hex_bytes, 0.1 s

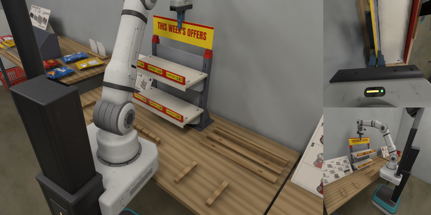R 91 285 1169, 0 100 0, -69 0 -73, 3. Base. Camera 810, 0 54 84, 100 0 0

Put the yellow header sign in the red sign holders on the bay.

8077FD823800800800FFF800800800
